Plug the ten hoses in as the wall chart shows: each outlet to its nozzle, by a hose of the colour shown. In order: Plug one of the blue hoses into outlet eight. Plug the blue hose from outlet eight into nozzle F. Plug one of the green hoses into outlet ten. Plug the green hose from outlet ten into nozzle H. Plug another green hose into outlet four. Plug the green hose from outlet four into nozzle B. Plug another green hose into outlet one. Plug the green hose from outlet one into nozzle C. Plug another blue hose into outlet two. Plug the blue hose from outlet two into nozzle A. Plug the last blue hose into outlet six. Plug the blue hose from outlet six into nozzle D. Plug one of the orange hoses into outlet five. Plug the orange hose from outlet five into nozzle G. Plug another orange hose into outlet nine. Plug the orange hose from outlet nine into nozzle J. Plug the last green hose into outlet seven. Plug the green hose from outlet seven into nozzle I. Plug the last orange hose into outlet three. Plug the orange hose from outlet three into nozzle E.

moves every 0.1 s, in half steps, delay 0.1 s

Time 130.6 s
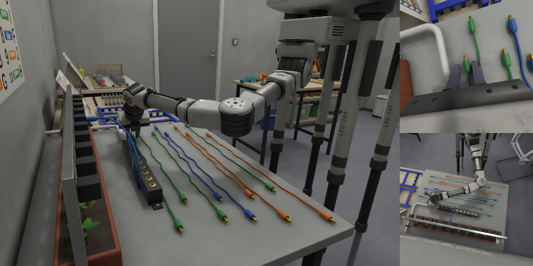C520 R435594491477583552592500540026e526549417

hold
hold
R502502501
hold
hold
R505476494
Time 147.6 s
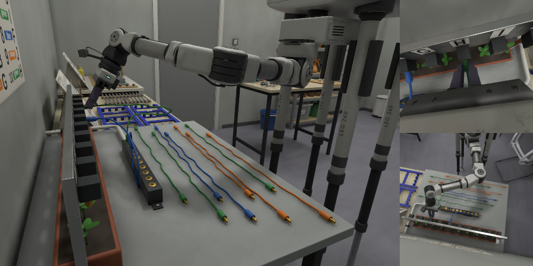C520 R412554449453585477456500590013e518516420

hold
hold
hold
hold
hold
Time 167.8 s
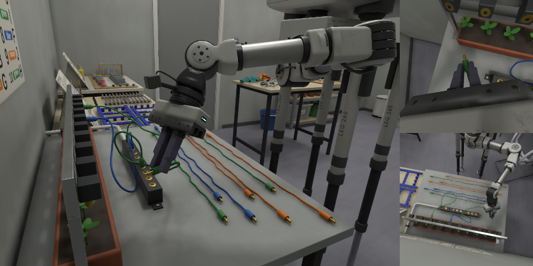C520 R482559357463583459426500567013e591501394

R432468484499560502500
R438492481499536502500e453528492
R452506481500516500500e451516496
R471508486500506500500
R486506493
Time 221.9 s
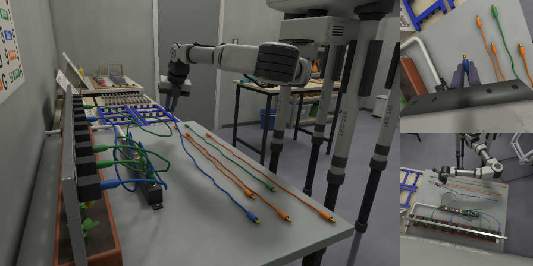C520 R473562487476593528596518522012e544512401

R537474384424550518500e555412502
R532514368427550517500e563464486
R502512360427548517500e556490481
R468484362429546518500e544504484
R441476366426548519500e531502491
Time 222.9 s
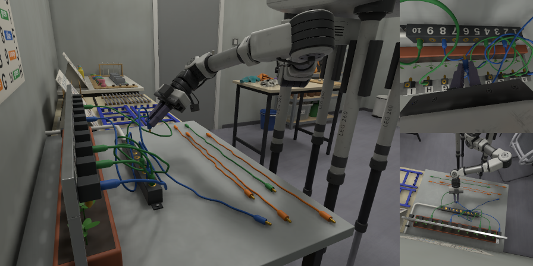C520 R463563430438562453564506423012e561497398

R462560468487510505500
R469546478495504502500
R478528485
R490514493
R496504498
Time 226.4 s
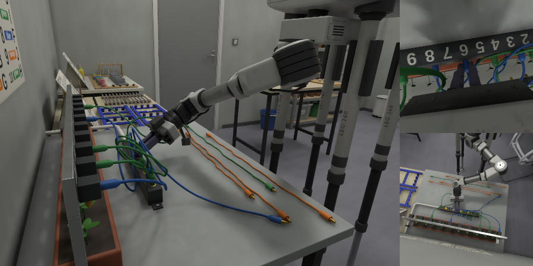C520 R456581424432553450559500419012e554512397

hold
hold
hold
hold
hold
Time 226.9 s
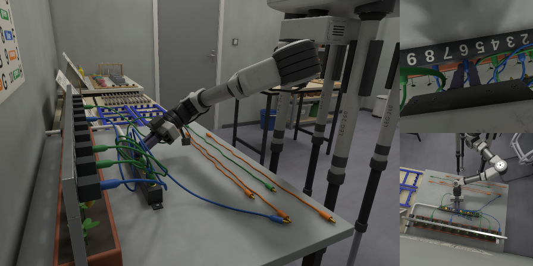C520 R456581424432553450559500419012e554512397

R500502500501500498500
R500502500504500496510
R500502500504500496509
hold
hold
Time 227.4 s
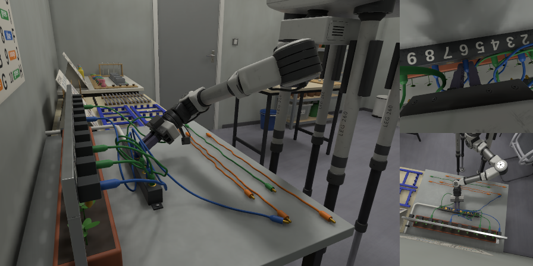C520 R456581424432555451559500419012e555511397

hold
hold
hold
hold
R504498502
R515480510
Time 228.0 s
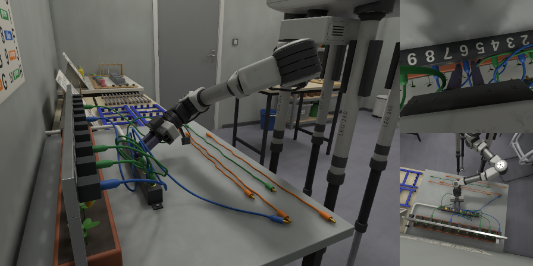C520 R456582424433555451559500419021e555511397

R531458520502498501500
R547434523509488504500
R556420519522474509500
R551420501541454516500
R540428482556436521500
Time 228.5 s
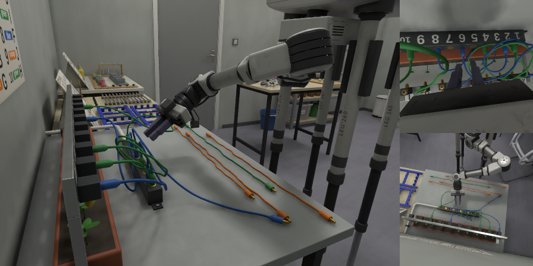C520 R464570428435557449565508425021e560506396

R534434472562426524500
R536438469561424526500e528532489
R542446465558422527500e529530490
R546456460554420527500
R550470453549416527500e532514494
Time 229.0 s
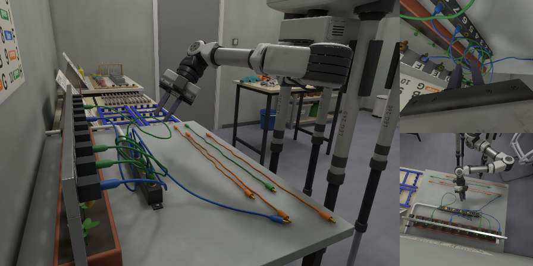C520 R475552421455573449586551497021e569512393

R553480451545414527500e543474499
R560490447539412524500e554456500
R565496445536410522500e556454503
R566502443536408522500e556472503
R564502442533408523500e557472506
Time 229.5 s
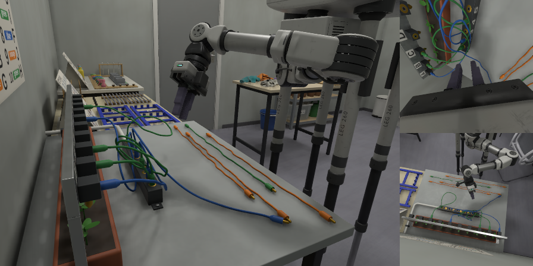C520 R489548409474583451552555565021e581508392

R565502441527406522500e554484504
R567502442522406520500e553468510
R567502442515404519500e546470511
R566500439507402517500e538478510
R565500441502400514500e525484508
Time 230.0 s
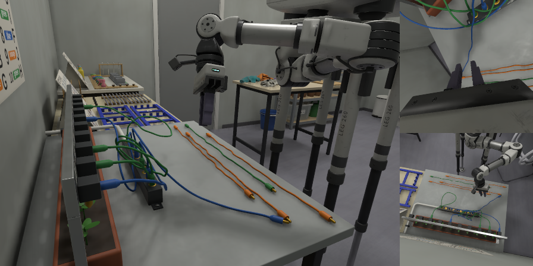C520 R507549393497591458467538586021e595501394

R566502443498400513500e522462515
R565502445496402512500e522462515
R562506446494402513500e518482509
R558516451489402513500e508500502
R554528453484402510500e501508498
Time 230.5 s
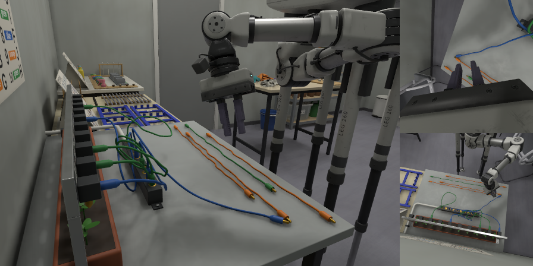C520 R522550380519591463412532536021e601495397

R549540460479402507500e494512495
R544550466475404505500e486500497
R537560469470404503500e474492498
R536566473468406502500e470506494
R534574477469412500500e473530487
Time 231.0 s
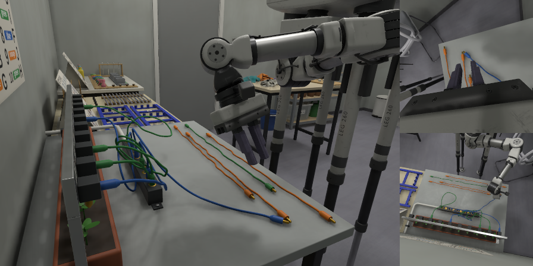C520 R535562369543586473420523444021e598496397

R533580478473424500500e476520490
R527574486482450500500e483514494
R520556492490476502500e493510496
R512536499e504512497
R507516499e505508498
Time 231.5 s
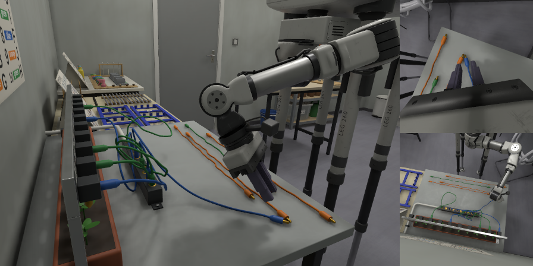C520 R542579366554583482455511411021e593501394

R502506501500500500500
hold
hold
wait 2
R504522500500498500500
R512542499500496500500
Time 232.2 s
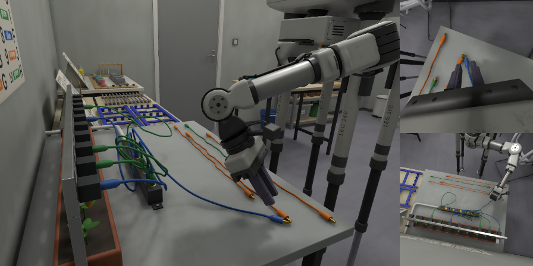C520 R542581366554583482455510411021e594502394

R513552500500496500500
R512542499
R511536501
R509530500
R504518500
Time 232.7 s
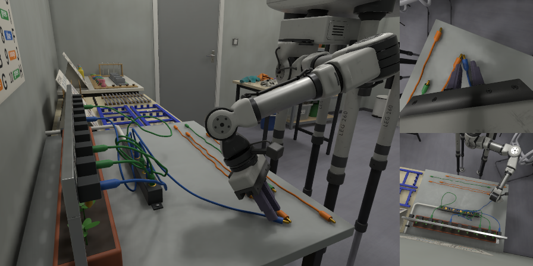C520 R545591366554582484457510410021e595508393

R503506499
hold
R500500500500500500479
Re497494501
hold
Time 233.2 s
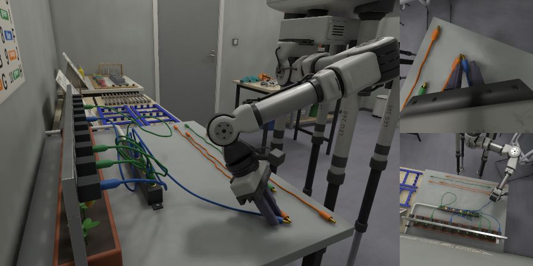C520 R546593366554583483457510410021e595509393

hold
hold
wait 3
R493476501
R484448501500502500500
R470414503500514500500e493450510
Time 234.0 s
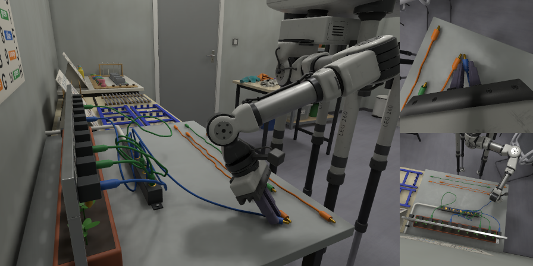C520 R546593366554583484457510410013e595508393

R457394506501530503500e490434515
R443380507501556503500e500422522
R433382509500578504500e509424527
R420392514500592504500e516448521
R406404518500596504500e517480511
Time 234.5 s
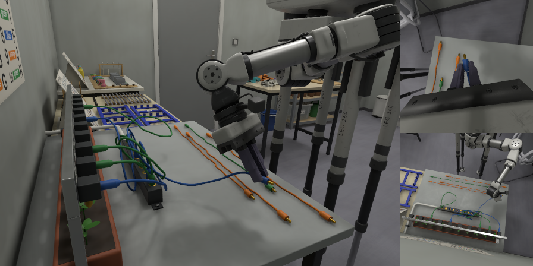C520 R536569367546584470433510426013e594492397

R389428526500598504500e508522493
R376452530499598506500e496536485
R362478536501596507500e478532485
R355494540501594507500e467528486
R351504545501594507500e458534486
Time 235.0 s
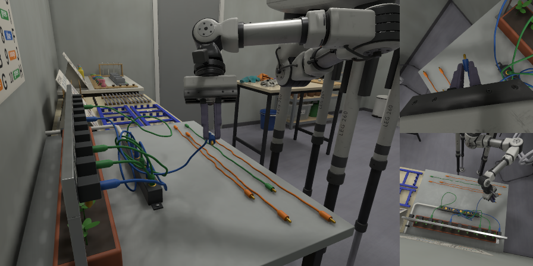C520 R505549374500585447401505509013e595494397

R351506549501594507500e456540485
R354506551501592507500e446544487
R361506547501586507500e444548488
R378512531501568507500e439544492
R398516512502548505500e439538497
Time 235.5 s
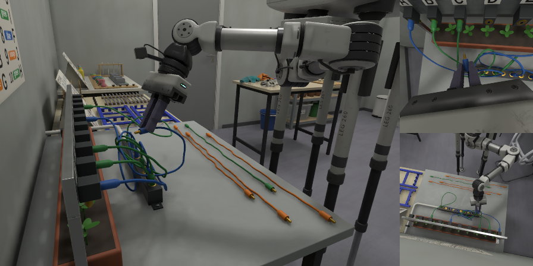C520 R469550385459584464436502577013e582503393

R424520496501526503500e446528500
R445518489
R468514489500502500500
R486508493
hold
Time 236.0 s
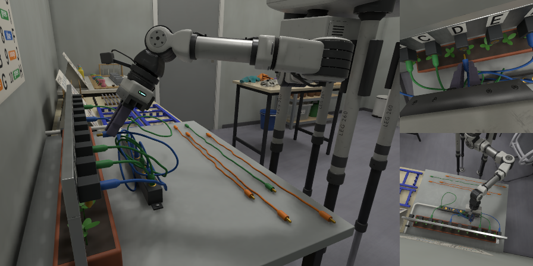C520 R451553386450583475456500590013e569509393

hold
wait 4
R498500499
hold
R496500498
R493500496
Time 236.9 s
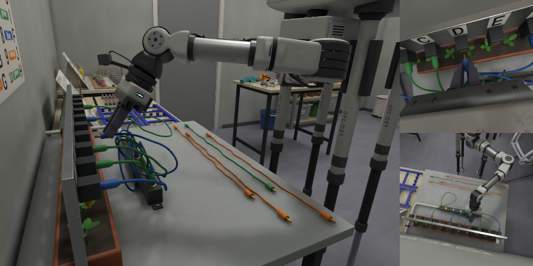C520 R450554385450583475456500590013e569510393

R487500496
R481500493
R478500491
R478500489
R477500488500500500500
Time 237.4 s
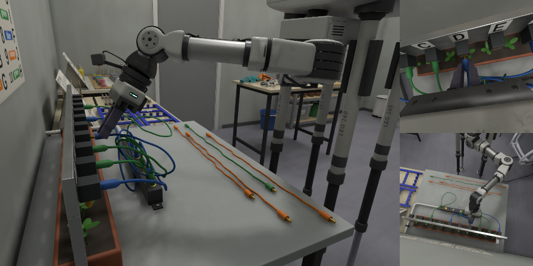C520 R447554384451584475456500590013e565510394

hold
R484502492
R486502493
hold
R484502492
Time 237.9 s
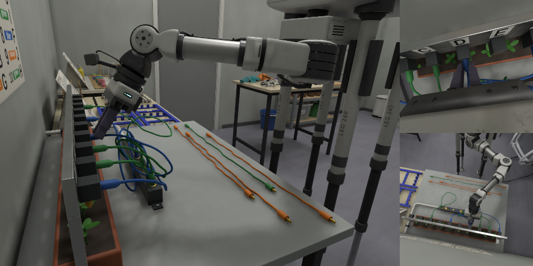C520 R445554383452585476456500590013e562511395

hold
hold
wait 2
R500502500499500502500
R502500501497500505510
R502500501497500505508
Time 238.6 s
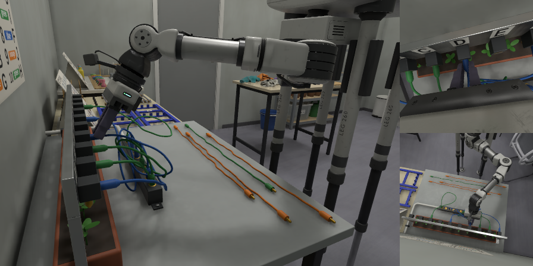C520 R445554383453585476456500590013e562511395

hold
hold
hold
hold
R504496502
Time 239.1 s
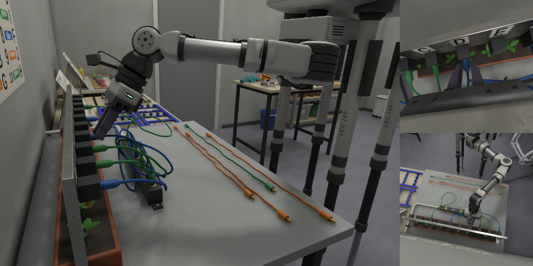C520 R445554383451584475456501590021e564511394

R516482508
R537466516500498500505
R566452524500490500500e555464496
R594452526500480500500e577454498
R618472523500460500500e587456500
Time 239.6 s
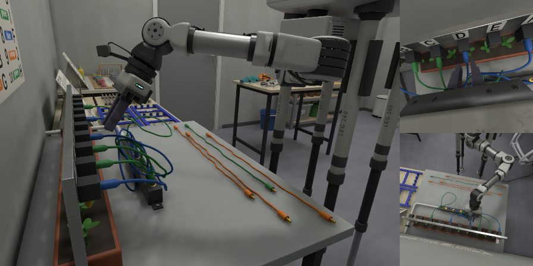C520 R450549385451583475455500589021e570508394

R634498517501442498500e587460505
R643512513501432498500e578464509
R646514512501428498500e572464513
R648514513500428500500e568468516
R647518515498428499500e561472517
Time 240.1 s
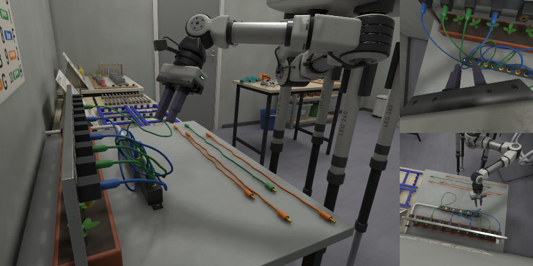C520 R485546390468583455418500558026e591498395

R644530515499426497500e548480515
R638544515501424498500e537492511
R621572513501422498500e518508500
R604596511501424498500e500528491
R581612507499434497500e488544483
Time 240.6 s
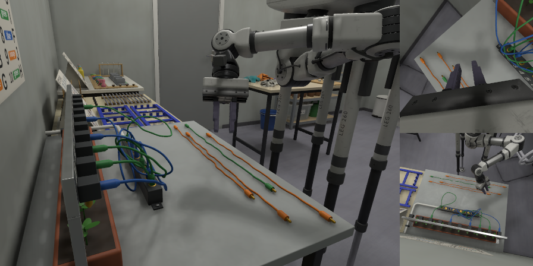C520 R520555394501583444400499497026e603494398

R564614502499446497500e487556480
R541592498500466500500e491548487
R521564495500484500500
R507536495
R502518496
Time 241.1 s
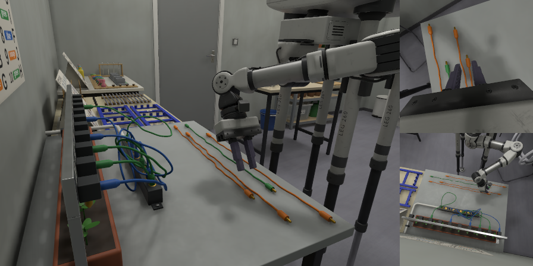C520 R534579395523583449409500459026e601505395

hold
hold
hold
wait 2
R502522496500500500495
R503542490
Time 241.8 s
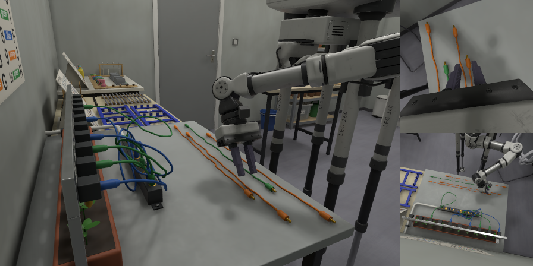C520 R534581394523583449409500459026e601507394

R502550487
R503542490e497518496
R504536493e499512497
R504528493
R500518496
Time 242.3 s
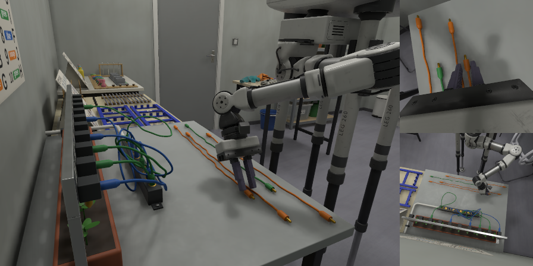C520 R535591392523583449409500459021e601512393

hold
R499508497500500500479
hold
R501508498
hold
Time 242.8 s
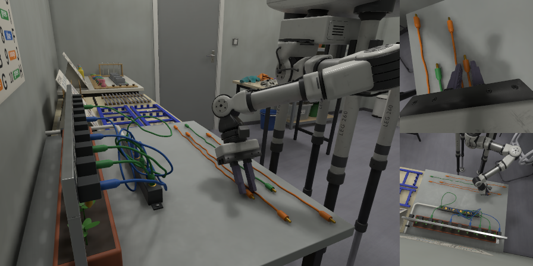C520 R535593392524583449409501459021e600513393

hold
hold
hold
hold
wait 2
R494482504
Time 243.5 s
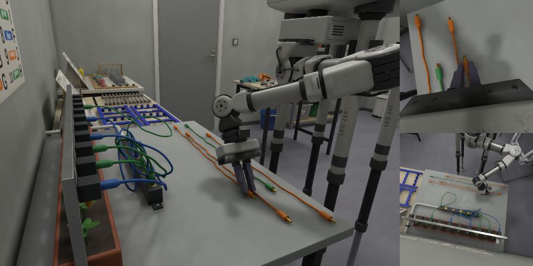C520 R535593392524582449409501459013e600513393

R490454511501504503500
R485424517504520496500e506448510
R479408521506542487500e502432514
R468414520511566478500e503432517
R463430515513584473500e513440520
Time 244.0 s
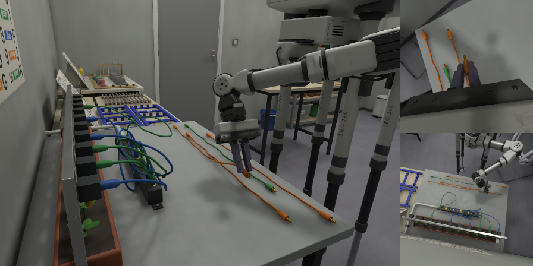C520 R532580395519583448404504472013e601504395

R462440513514594471500e520448523
R462438514512596470500e530486511
R462438514509596469500e526500506
R462440514504596469500e523494507
R462440513497598470500e517498506
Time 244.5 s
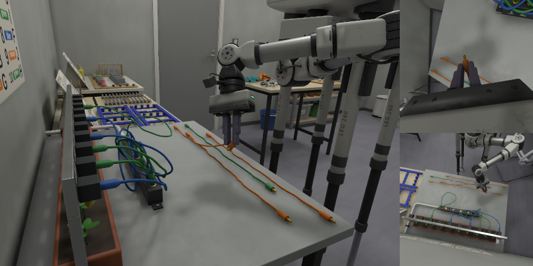C520 R522561399497586450422530555013e606496398

R460440514491598473500e515512501
R454452515486598473500
R446464518484596474500
R437480524481596475500e481494497
R431492526479596474500e471494495
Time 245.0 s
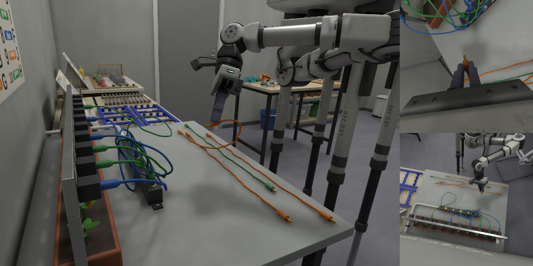C520 R510549403476585453497548588013e608495399

R429498527472594475500e465492494
R429498527466592479500e464490496
R429498527459592480500e463510489
R429498527456590481500e461524485
R431506526453588481500
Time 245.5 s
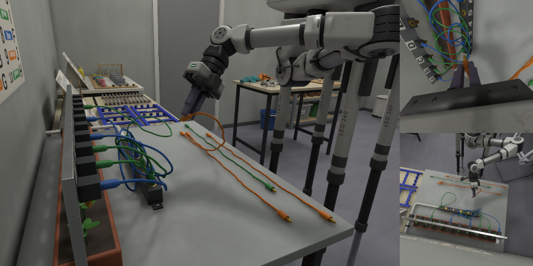C520 R492548410456579457567561543013e600494397

R437514524452586481500
R445524522444584481500
R448532519442582482500e474514494
R454542517439578483500e476522490
R459550515436576484500
